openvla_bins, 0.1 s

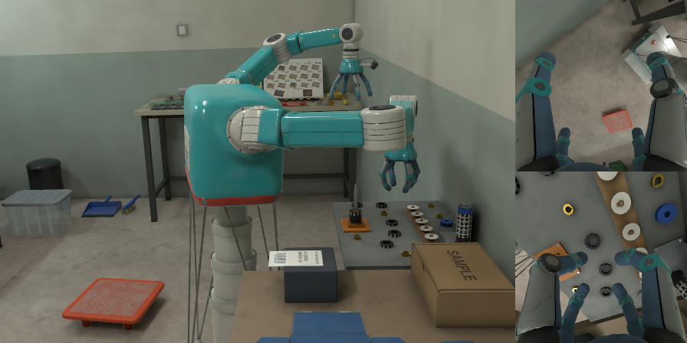R 388 38 1501, 3 96 27, 26 25 -93, 47, tips 0 -30 123, 30 0 123, 0 30 123, -31 0 123. L 334 -276 1962, 4 96 27, 19 26 -95, 126, tips 0 73 123, 73 0 123, 0 -73 123, -73 0 123. Base. Camera 583, -4 -96 -28

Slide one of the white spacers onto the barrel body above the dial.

142 140 131 127 113 123 96 128 128 128 128 128 128 128 128 128 128 128 128 128 128 128 128 128 128 255 128 128 128 128 128 128 128 128 128 128 128 128 128 128 128
